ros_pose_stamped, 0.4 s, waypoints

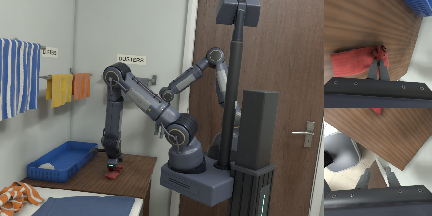R 400 -32 193, 17 -3 -99, 96 -20 17, 40. L 469 197 39, 45 -49 -75, 48 -57 66, 5. Base. Camera -678 1130 552, 67 -73 -13, -73 -68 8
right_pose: {position: {x: 0.3998, y: -0.0323, z: 0.1930}, orientation: {x: 0.774, y: 0.627, z: 0.053, w: 0.066}}
right_gripper: {position: 0.0400}
left_pose: {position: {x: 0.4689, y: 0.1965, z: 0.0385}, orientation: {x: 0.877, y: 0.326, z: 0.133, w: 0.327}}
left_gripper: {position: 0.0051}
base: {forward: 0.0000, left: 0.0000, turn_left: 0.000}

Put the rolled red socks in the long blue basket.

right_pose: {position: {x: 0.3997, y: -0.0325, z: 0.1930}, orientation: {x: 0.774, y: 0.627, z: 0.054, w: 0.065}}
left_pose: {position: {x: 0.4586, y: 0.2033, z: 0.0340}, orientation: {x: 0.890, y: 0.356, z: 0.190, w: 0.212}}
left_gripper: {position: 0.0380}
base: {forward: 0.0001, left: 0.0000, turn_left: 0.000}
